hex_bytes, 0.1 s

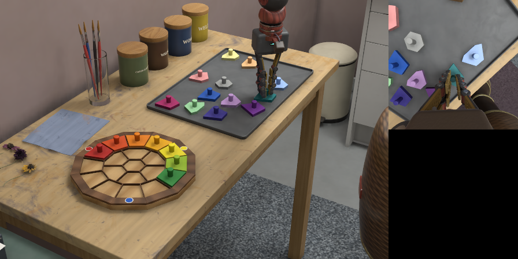R 204 835 1554, -1 100 1, 97 1 23, 12. Base. Camera 1721, 0 53 85, 100 0 0

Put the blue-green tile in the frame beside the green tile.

8047FA7CE800800800FFF800800800
